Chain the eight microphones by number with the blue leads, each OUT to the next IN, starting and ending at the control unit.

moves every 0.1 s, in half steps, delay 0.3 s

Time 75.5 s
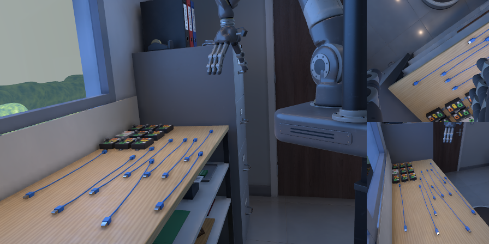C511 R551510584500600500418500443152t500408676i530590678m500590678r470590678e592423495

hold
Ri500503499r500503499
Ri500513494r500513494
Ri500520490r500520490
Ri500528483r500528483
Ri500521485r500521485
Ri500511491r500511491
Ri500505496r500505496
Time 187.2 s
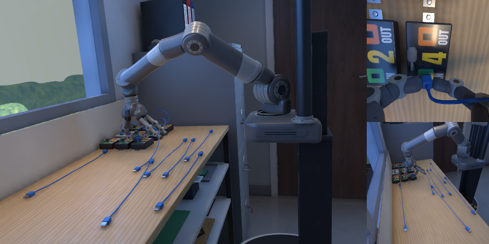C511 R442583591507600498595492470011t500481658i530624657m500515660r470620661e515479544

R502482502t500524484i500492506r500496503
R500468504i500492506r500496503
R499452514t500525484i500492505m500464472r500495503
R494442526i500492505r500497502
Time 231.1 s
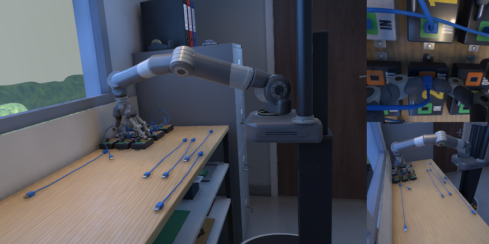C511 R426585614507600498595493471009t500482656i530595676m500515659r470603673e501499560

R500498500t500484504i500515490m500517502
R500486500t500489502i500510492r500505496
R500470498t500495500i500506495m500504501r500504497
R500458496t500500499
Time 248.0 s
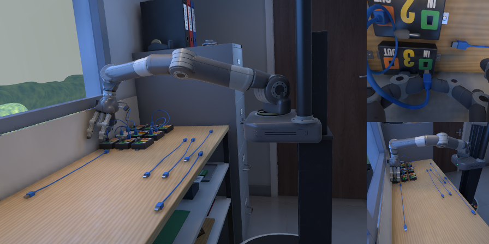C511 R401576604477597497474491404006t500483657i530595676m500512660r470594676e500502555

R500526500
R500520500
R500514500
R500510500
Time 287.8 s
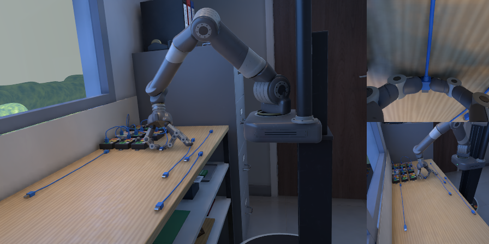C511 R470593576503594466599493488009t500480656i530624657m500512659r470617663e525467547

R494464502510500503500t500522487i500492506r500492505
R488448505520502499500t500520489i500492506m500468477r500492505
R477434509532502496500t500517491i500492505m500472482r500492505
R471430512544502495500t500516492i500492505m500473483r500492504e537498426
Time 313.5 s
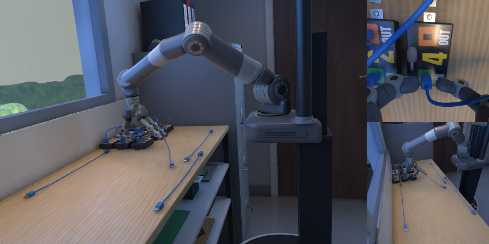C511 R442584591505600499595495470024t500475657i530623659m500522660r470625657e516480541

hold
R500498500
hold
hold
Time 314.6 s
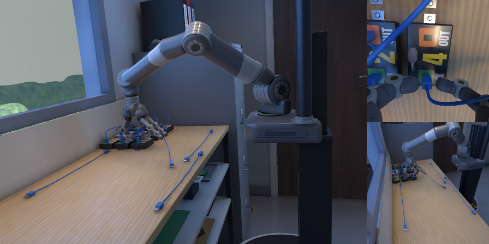C511 R442583591505600499595495470022t500476658i530623659m500522660r470625657e516480541

Rt500499500m500495500
Rt500500499m500498499
Rt500510494i500500499m500483490r500497502
Rt500520488i500497502m500471479r500494505
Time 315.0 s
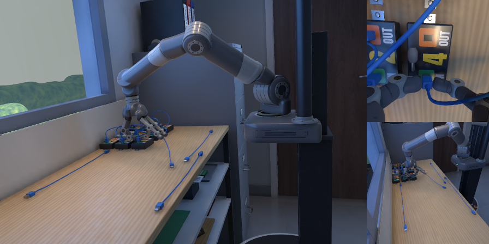C511 R442583591505600499595495470013t500480659i530622660m500516661r470625657e516480541

Rt500525484i500494505m500465472r500493506
R500494500i500494504m500465473r500492506
R500488502t500524484i500495503r500492506
R502474502t500524484i500496503r500492506
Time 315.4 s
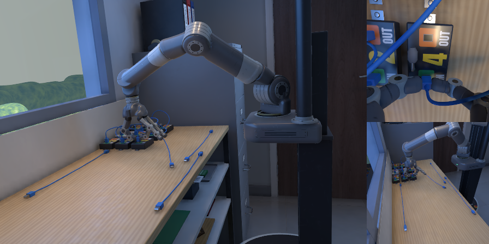C511 R442584591505600499595495470009t500481657i530615665m500514659r470620661e516480541

R503460508m500464472r500492505
R505448518t500524484i500502499r500492505
R510442535r500492505
R517448555r500492505
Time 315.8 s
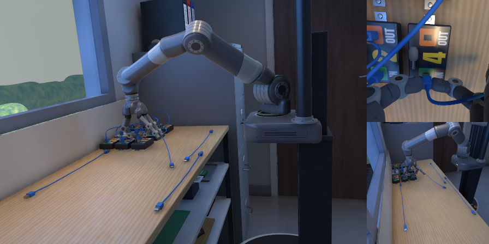C511 R442577593505600499595495470009t500482658i530608670m500514659r470608669e517477542

R523460574500500498500
R527478588
R528492596
R530498602500500498500
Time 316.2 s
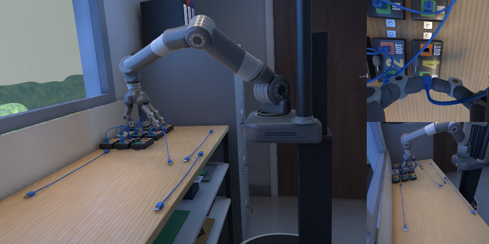C511 R446567604505600499595495470009t500482658i530608670m500514659r470601674e519473548

R532500604
R530500602
R530500600502500498500
R532500602
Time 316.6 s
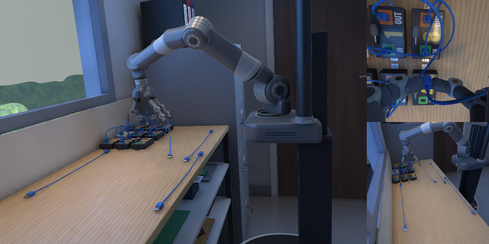C511 R454566629506600499595493470009t500482658i530608670m500514659r470599675e517474559

R532504600
R528512594
R523522580
R518532559502500498500
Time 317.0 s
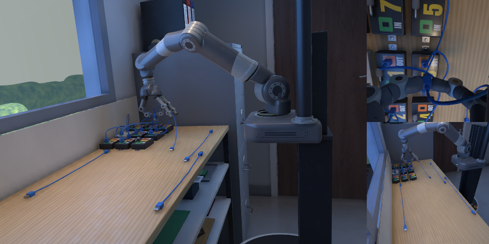C511 R460567648507600499595493470009t500482658i530608670m500514659r470599675e514477573

R512534539
R507528518
R502518506
hold
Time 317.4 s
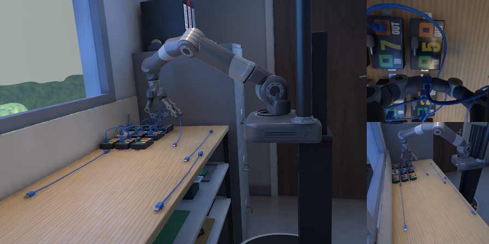C511 R464574663508600500595492470009t500482658i530608670m500514659r470599675e511482582

hold
hold
R500508502
R500518502498500500500
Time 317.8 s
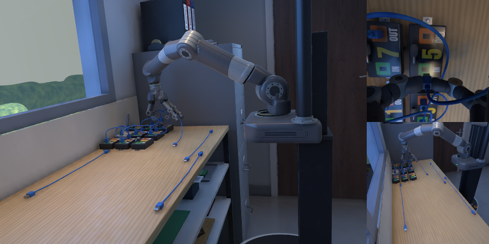C511 R464575663508600500595492470009t500482658i530608670m500514659r470599675e511483582

R498526502
R500528502498502500500
R500526500
R500522500
R500514498
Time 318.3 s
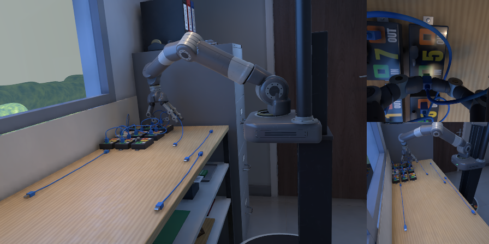C511 R464580663508600499595492470009t500482658i530608670m500514659r470599675e510486584

R500508498
R500504500
hold
hold
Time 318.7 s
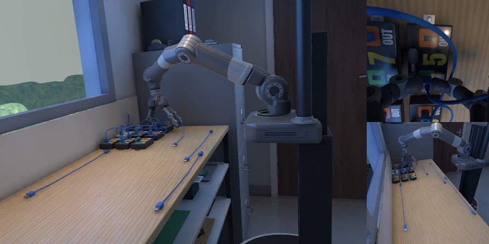C511 R464584663508600498595492470009t500482658i530608670m500514659r470599675e509487584

hold
R500506500
R500510500
R500514500
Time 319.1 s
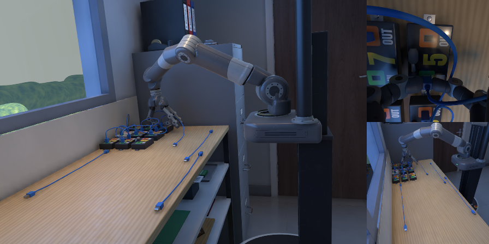C511 R464584663508600499595492470009t500482658i530608670m500514659r470599675e509487584

R500520500
R500520500
R500526500
R500528500
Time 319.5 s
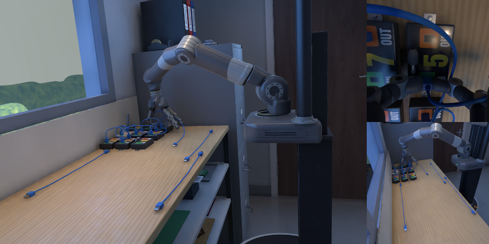C511 R464585663508600499595492470009t500482657i530608670m500514659r470599675e508488584

R500530500
hold
hold
hold
R502520500t500520488i500501499m500466477r500502499
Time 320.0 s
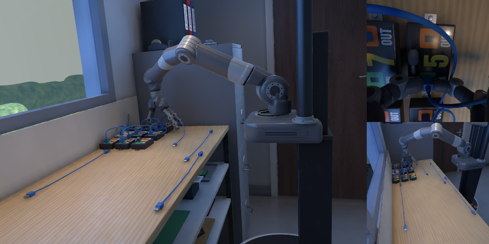C511 R464586663507600499595493470010t500482656i530608670m500515659r470599675e508488584

R502512500t500507495i500507495m500483490r500512493
R502510500t500492502i500512490m500506499r500515490
R500508500t500486502i500513489m500515502r500520485
R498500500t500485503m500517503r500516487
R500486500t500486502i500507494
R500470498t500489501m500504500r500505496
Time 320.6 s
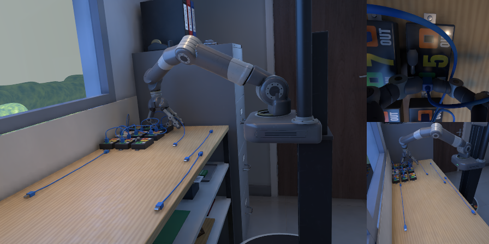C511 R464586663508600499595492470014t500479657i530616664m500517657r470611668e508488584

R500456496t500498500
R505442486498500500500t500502500m500499500
R507436476496500500500
R512440461494500502500t500503500
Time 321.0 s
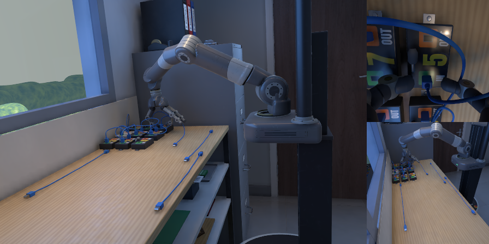C511 R464582663508600499595492469043t500465658i530624657m500531660r470625657e510485583

R515450447492500503500
R518466433490500503500
R523482423490500503500
R523494417488500503500
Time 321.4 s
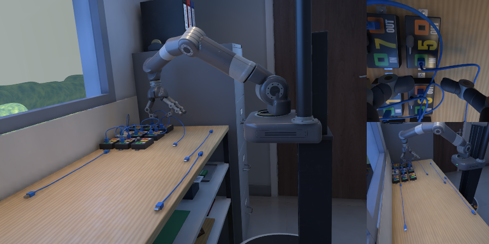C511 R467567654506600495595492470039t500468658i530624657m500530660r470625657e516475578

R523498413488500503500
R523500413488500503500
R525500413488500503500
R525500413488500501500
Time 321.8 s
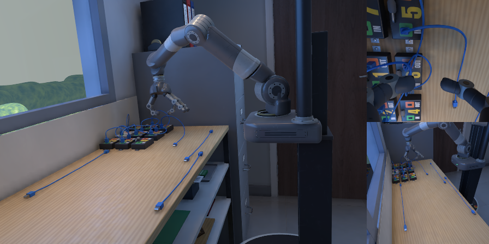C511 R471565638503599488595493470038t500468658i530624657m500530660r470625657e524466569

R525500415486500503500
R525502415486500503500
R523504417488500503500e540476474
R521518423490500503500
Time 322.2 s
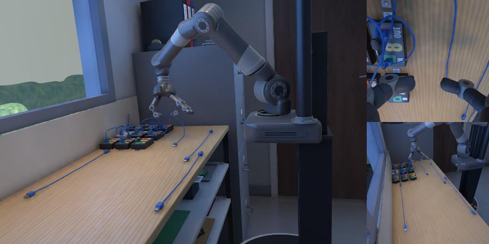C511 R476565619500598479595494470038t500468658i530624657m500530660r470625657e533458561

R518534431490500501500
R518552443490500501500
R515564453492500501500
R510564463494500502500
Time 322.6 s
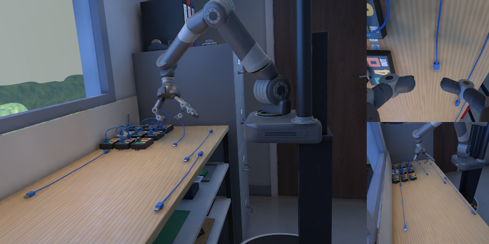C511 R481569599497595470595494471038t500468658i530624657m500530660r470625657e541453556

R508556474
R505540486
R502524492
hold
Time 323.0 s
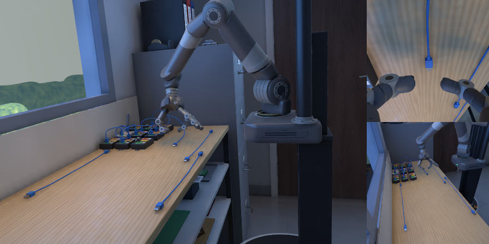C511 R483583590496594466595494471038t500468658i530624657m500530660r470625657e537456555

R500502500
hold
hold
R500510502498494500500t500504500m500495500
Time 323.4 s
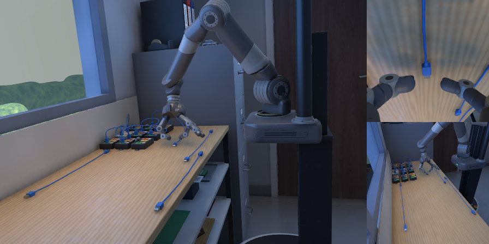C511 R484586589496594466595494471038t500468658i530624657m500530660r470625657e535457555

R502520504498490500500
R502528504500490500500t500504500m500495500
R502530504500490502500t500503500m500495500
R502524502500494502500t500503500m500495500
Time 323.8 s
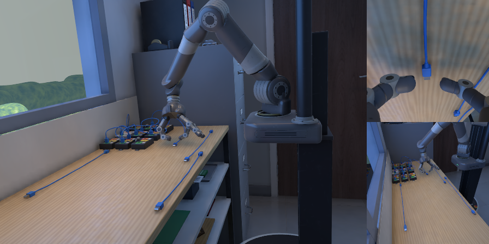C511 R484588590497594465597493475033t500471658i530624657m500527660r470625657e533459556

R500514502t500503500m500495500
R502506500t500503500m500495500
Rt500503500m500495500
Rt500503501m500495500
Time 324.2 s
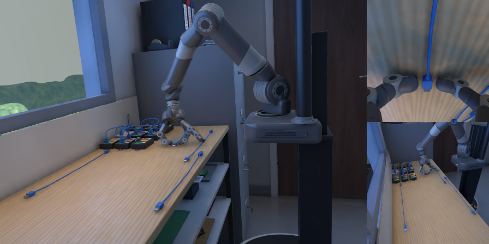C511 R484593590498594465598494479023t500474657i530626656m500520660r470625657e529461556

Rt500504501m500495500
Rt500504501m500495500
Rt500504501m500495500
Rt500504498i500498502m500492496r500498501
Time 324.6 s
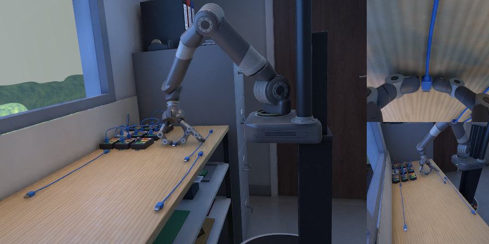C511 R484593590498594465598494479014t500477657i530626656m500515660r470625657e529461556

Rt500513494i500495505m500479487r500494505
Rt500520488i500493506m500468476r500493506
R502498498t500522487i500493506m500466474r500492506
R500488498502500500500t500522487i500493506r500492506
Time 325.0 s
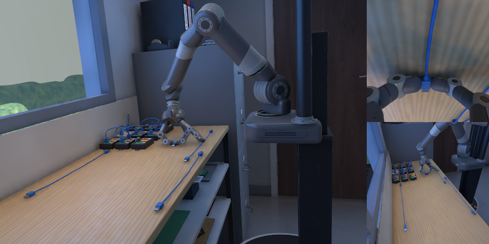C511 R484593590498594465598494479010t500479657i530625656m500513660r470622659e529461556

R492468499508500501500i500493506r500492506
R484450499514500499500t500521488i500492506m500467476r500492505
R474442498528500496500t500518490i500492506m500471480r500492505e538484444
R460442497541500493500t500515492i500492506m500475484r500492505
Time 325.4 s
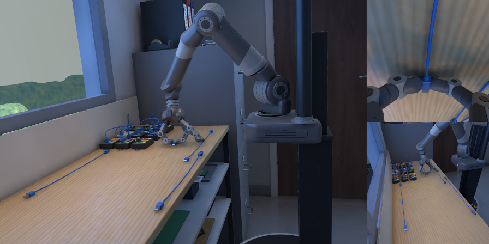C511 R483588590500595469598494479009t500480657i530618663m500512660r470612667e532460554

R450454495551500489500t500517491i500492505m500472481r500492505
R444470496557500488500t500519489i500492505m500469478r500492504
R442484496559500488500t500521487i500493504m500467474r500492504
R442494494559500490500t500522486i500493504m500465473r500494503
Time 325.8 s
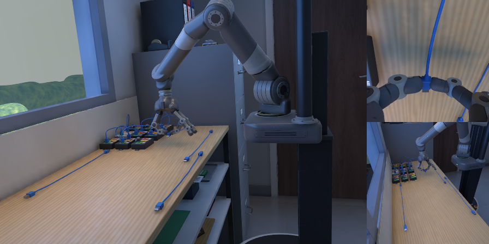C511 R476578591505600495597494477009t500480657i530609669m500513660r470603672e538459539

R442498494559500488500i500494503
R444498496561500488500i500495502
R444500498561502488500
R444500496559502486500i500496501
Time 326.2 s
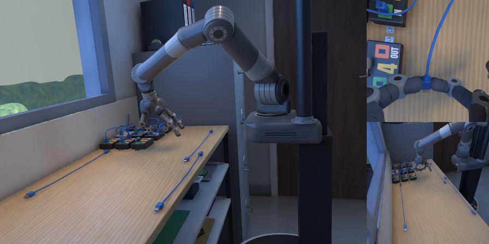C511 R463575591514592537597495475009t500480657i530601674m500513660r470595676e532477517

R444500498559502486500
R446500501557500486500
R454504499549500487500
R462506500541502491500
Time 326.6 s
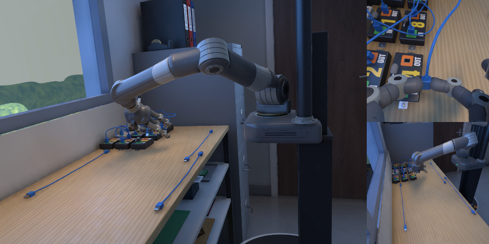C511 R451573591524565572596497472009t500480657i530595676m500513660r470595676e523505505

R476508502528500494500
R488508503516500495500
R496502502t500521487i500499501m500467475r500499500
Rt500518490i500496502m500471480r500496501
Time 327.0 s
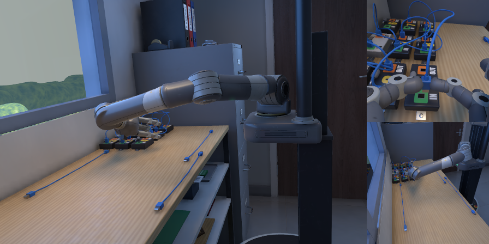C511 R442574591529539588595497470009t500480657i530595676m500513660r470595676e516525506

Rt500514492i500493503m500475484r500493502
Rt500511494i500493503m500480488r500494502
R500502500t500510495i500499501m500482489r500499501
R500506502i500503499r500503499
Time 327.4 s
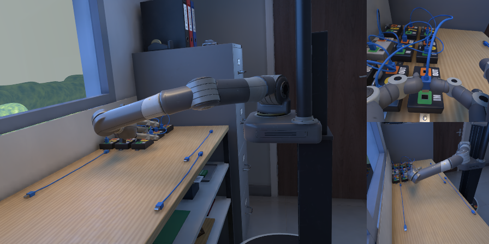C511 R442574591529536589595497470009t500480657i530591677m500513660r470591678e515527507

R500514502
R500522502502500500500i500503498r500504498
R502528500502500498500
R502526500
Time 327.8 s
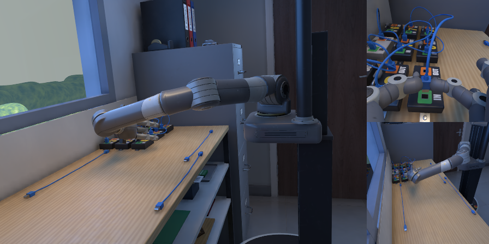C511 R442576591529536589595497470009t500480657i530591678m500513660r470591678e515528507

R500520500
R500518500i500502500r500501500
R500516500
R500514502t500512494m500480488
